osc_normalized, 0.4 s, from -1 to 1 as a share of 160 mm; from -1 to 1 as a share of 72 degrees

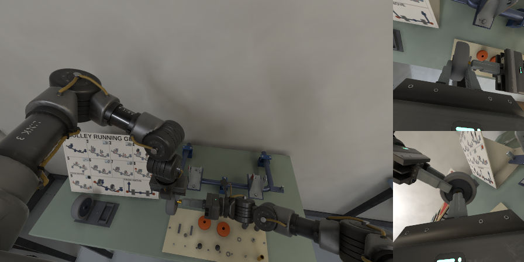R 381 90 164, -1 100 -2, 71 -1 -71, 0. L 380 137 198, 0 0 -100, -1 -100 0, 30. Base. Camera 129 12 816, 68 10 -73, 15 -99 0

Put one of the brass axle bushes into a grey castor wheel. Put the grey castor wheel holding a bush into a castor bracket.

[0.000, 0.076, -0.002, 0.000, 0.000, 0.000, 1.00, 0.000, 0.000, 0.000, 0.000, 0.000, 0.000, 1.00, 0.000, 0.000, 0.000]
